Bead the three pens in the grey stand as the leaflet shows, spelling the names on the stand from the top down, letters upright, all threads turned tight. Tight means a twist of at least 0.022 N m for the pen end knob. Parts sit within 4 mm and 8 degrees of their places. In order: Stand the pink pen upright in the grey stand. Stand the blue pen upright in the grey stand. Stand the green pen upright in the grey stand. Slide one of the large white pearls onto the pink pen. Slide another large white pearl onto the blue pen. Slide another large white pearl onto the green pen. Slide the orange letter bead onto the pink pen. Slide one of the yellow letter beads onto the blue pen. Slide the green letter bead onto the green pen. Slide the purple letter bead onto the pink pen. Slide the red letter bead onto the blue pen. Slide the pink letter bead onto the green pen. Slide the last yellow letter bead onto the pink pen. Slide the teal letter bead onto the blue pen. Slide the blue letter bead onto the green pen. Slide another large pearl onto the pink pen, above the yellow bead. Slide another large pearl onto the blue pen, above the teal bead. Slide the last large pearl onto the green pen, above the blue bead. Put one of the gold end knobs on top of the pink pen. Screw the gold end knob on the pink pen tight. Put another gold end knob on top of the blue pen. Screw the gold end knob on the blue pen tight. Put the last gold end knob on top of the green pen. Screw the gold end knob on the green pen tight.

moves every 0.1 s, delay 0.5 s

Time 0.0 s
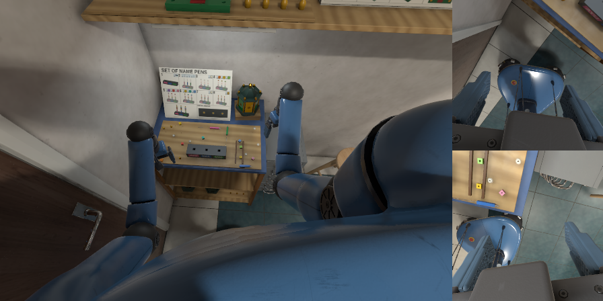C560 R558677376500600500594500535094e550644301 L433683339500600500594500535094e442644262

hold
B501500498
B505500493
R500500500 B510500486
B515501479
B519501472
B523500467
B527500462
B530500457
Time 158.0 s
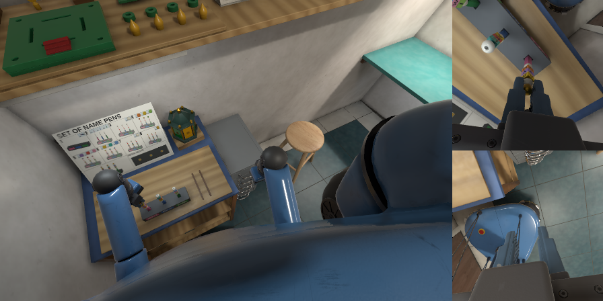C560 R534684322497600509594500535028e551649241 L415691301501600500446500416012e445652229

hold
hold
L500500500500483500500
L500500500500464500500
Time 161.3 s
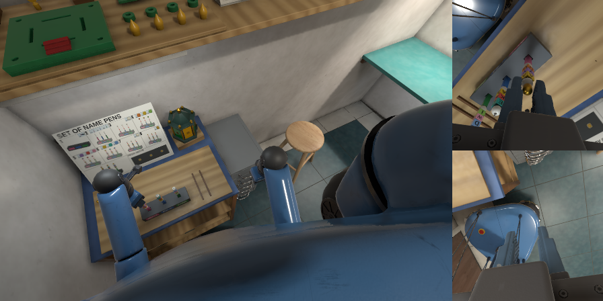C560 R534684322497600509594500535028e551649241 L415691301500600500409500541017e444652229

L500500500500503500500
L500500500500518500500
L500500500500534500500
L500500500500546500500
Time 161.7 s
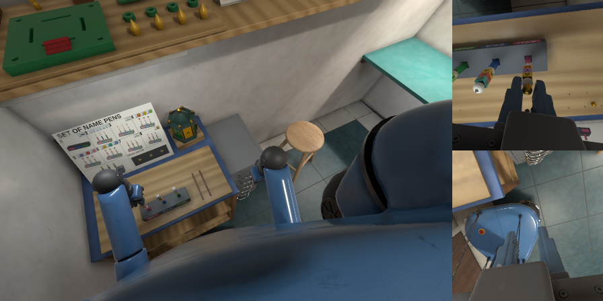C560 R534684322497600509594500535028e551649241 L415691301501600500401500483016e444652229

L500500500500553500500
L500500500500557500500
L500500500500558500500
L500500500500558500500
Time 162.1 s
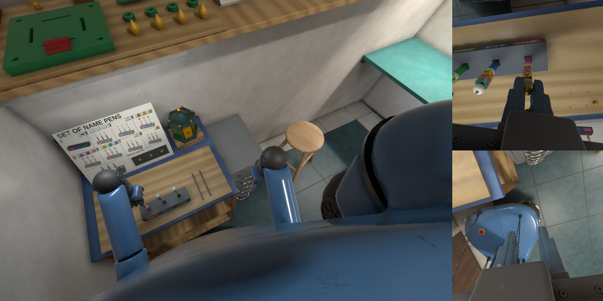C560 R534684322497600509594500535028e551649241 L415691301500600500400500493012e444652230

L500500500500557500500
L500500500500557500500
L500500500500557500500
L500500500500557500500
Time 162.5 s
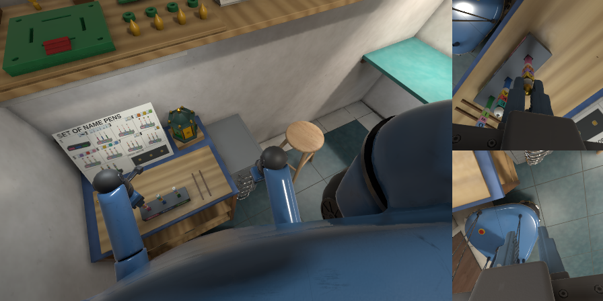C560 R534684322497600509594500535028e551649241 L415691301500600499424500564012e444652230

L500500500500557500500
L500500500500558500500
L500500500500558499500
L500500500500557499500
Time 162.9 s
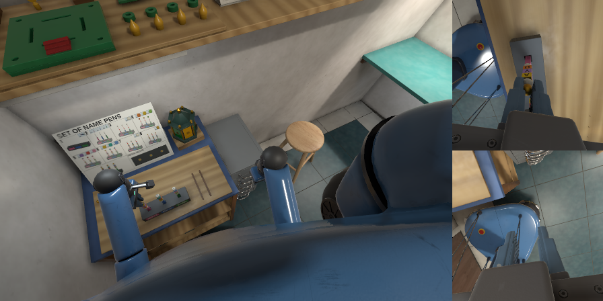C560 R534684322497600509594500535028e551649241 L415691301499600499500501600012e445652229

L500500500500557500500
L500499500500558500500
L500499500500558500500
L500500500500557500500
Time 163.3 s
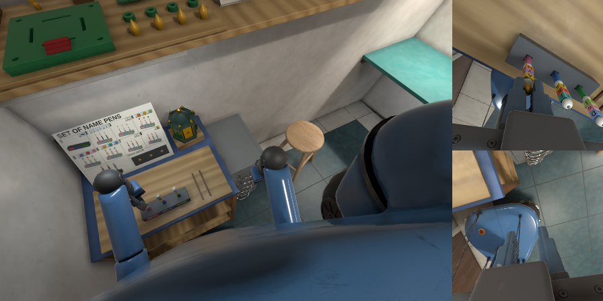C560 R534684322497600509594500535028e551649241 L415691301499600500577501564012e445652229

L501500500500557500500
L501500500500558500500
L500499500500558500500
L500499500500557500500
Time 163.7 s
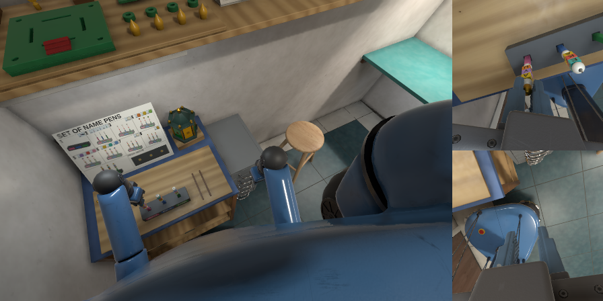C560 R534684322497600509594500535028e551649241 L415691301500600500598500482012e445652229

L500500500500557500500
L500500500500558500500
L500500500500556500500
L500500500500550500500
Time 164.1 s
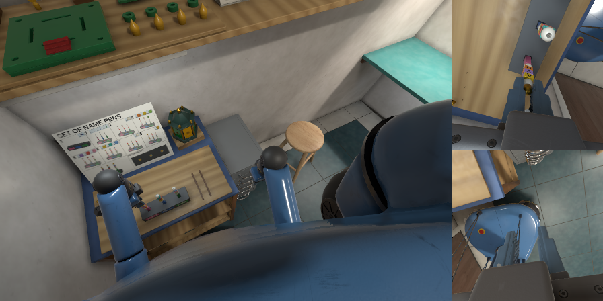C560 R534684322497600509594500535028e551649241 L415691301500600500549500413012e445652229

L500500500500541499510
L500499500500523499505
L500499500501508500500
hold
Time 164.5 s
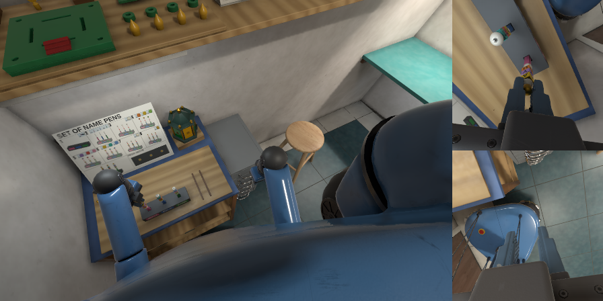C560 R534684322497600509594500535028e551649241 L415691301500600500464500407012e444652230

hold
hold
hold
hold
